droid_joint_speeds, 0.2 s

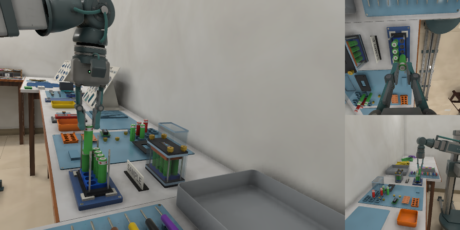R joints 71 102 32 32 0 -102 -70, 220 -483 955, 0 0 -100, 0 100 0, 17. Torso joints 586. Base. Camera -307 -379 1086, 84 -50 -19, -50 -86 9

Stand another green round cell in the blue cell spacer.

[0.00, -0.24, -0.010, -0.010, 0.00, 0.25, 0.00, 0.88, 0.000, 0.000, 0.000, 0.00]
